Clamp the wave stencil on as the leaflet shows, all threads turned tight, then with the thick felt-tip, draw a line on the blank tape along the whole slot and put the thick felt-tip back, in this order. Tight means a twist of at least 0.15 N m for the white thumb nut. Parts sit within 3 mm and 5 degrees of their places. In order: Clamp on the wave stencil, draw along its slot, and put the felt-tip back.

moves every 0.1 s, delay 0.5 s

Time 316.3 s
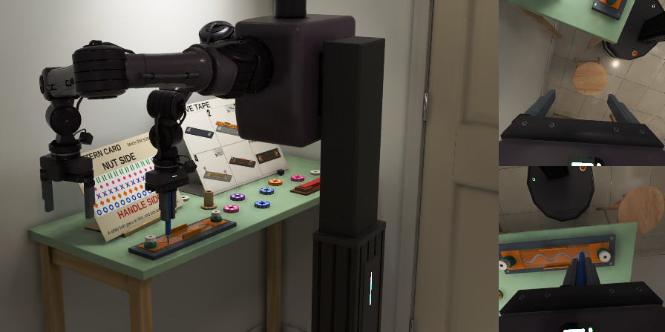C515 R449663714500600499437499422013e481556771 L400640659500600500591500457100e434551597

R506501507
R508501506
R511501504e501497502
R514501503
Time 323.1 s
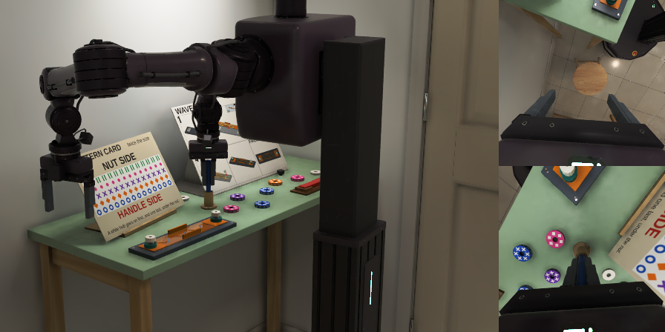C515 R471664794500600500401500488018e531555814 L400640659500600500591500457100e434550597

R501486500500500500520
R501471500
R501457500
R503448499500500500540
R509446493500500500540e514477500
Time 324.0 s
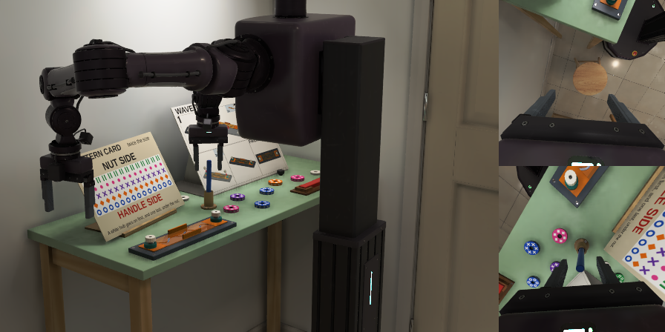C515 R471646794499600500401499488070e536548815 L400640659500600500591500457100e434550597

R523500484
R512501492
hold
hold
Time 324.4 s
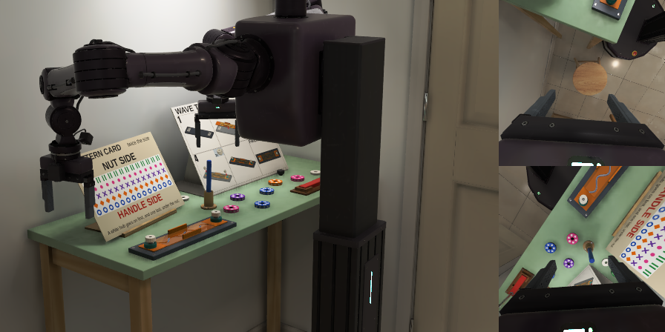C515 R483633784500600500401500488100e546540815 L400640659500600500591500458100e434550597

hold
hold
hold
hold
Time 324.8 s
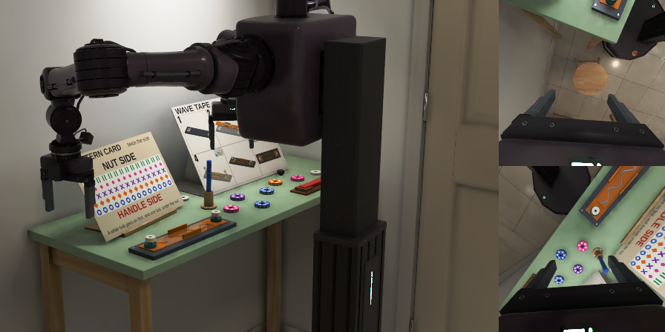C515 R488633780500600500401500489100e549541815 L400640659500600500591500457100e434550597

hold
hold
hold
hold
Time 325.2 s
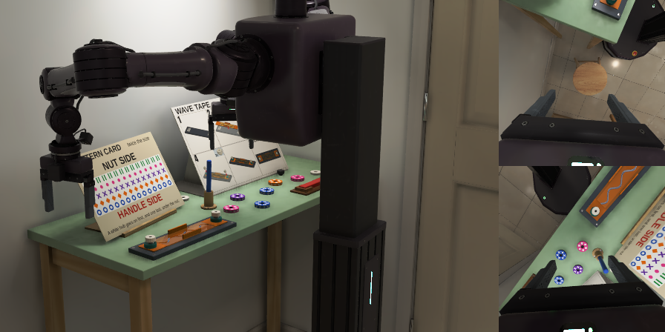C515 R488633780500600500401500488100e548541815 L400640659500600500591500457100e434550597

hold
hold
hold
hold
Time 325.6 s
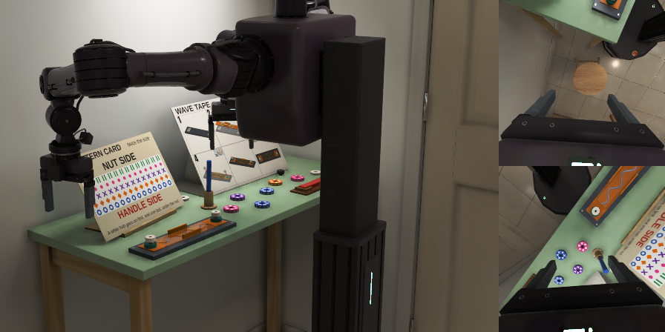C515 R488633780500600500401500488100e548541815 L400640659500600500591500457100e434550597

hold
hold
hold
hold
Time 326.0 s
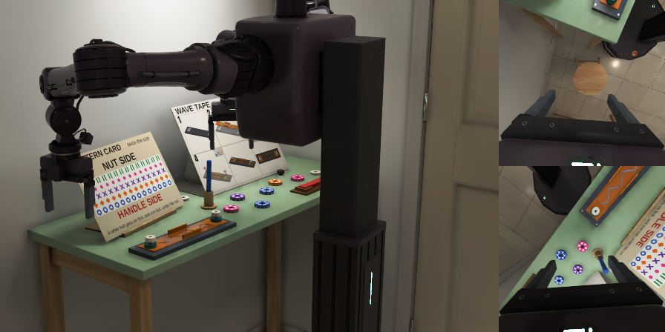C515 R488633780500600500401500488100e548541815 L400640659500600500591500457100e434550597

done
